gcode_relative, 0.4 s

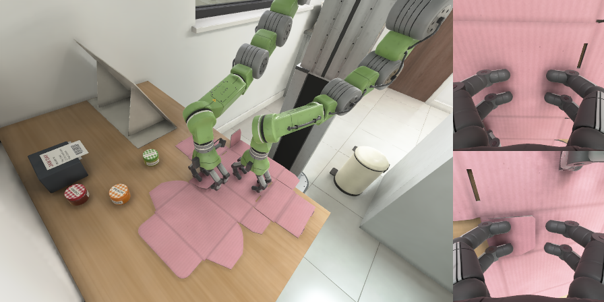R 640 -59 12, 1 24 -97, 1 97 24, 45, tips 19 -30 131, 18 31 131, -18 31 131, -18 -31 131. L 534 35 1, 1 -1 -100, 1 100 -1, 47, tips 19 31 131, 18 -32 131, -18 -31 131, -18 32 131. Base. Camera 981 202 619, -59 -37 -72, -63 77 11

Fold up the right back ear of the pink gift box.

T1 G91 G1 X-0.8 Y-4.8 Z10.1 A0.0 B0.0 C0.0 S45.7
T2 G91 G1 X0.0 Y0.0 Z0.0 A0.0 B0.0 C0.0 S53.1
T2 M100 (thumb) -1.3 0.4 0.0
